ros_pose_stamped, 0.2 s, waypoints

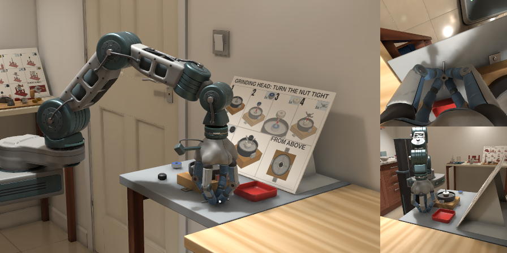R 403 -514 17, 0 0 -100, 87 49 0, 15, tips 0 -17 157, 18 0 157, 0 17 156, -16 0 157. Base. Camera -410 -1645 523, 53 82 -22, 84 -54 0
pose: {position: {x: 0.4033, y: -0.5140, z: 0.0173}, orientation: {x: 0.506, y: 0.863, z: 0.001, w: 0.000}}
gripper: {position: 0.0150}
thumb: {thumb_x: 0.0000, thumb_y: -0.0168, thumb_z: 0.1565}
index: {index_x: 0.0180, index_y: 0.0000, index_z: 0.1569}
middle: {middle_x: 0.0000, middle_y: 0.0171, middle_z: 0.1565}
ring: {ring_x: -0.0156, ring_y: 0.0000, ring_z: 0.1570}
base: {forward: 0.0000, left: 0.0000, turn_left: 0.000}

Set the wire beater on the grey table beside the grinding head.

pose: {position: {x: 0.4033, y: -0.5141, z: 0.0187}, orientation: {x: 0.505, y: 0.863, z: 0.000, w: 0.000}}
gripper: {position: 0.0003}
thumb: {thumb_x: 0.0000, thumb_y: -0.0133, thumb_z: 0.1555}
index: {index_x: 0.0115, index_y: 0.0000, index_z: 0.1544}
middle: {middle_x: 0.0000, middle_y: 0.0111, middle_z: 0.1540}
ring: {ring_x: -0.0091, ring_y: 0.0000, ring_z: 0.1545}
base: {forward: 0.0002, left: 0.0000, turn_left: 0.000}
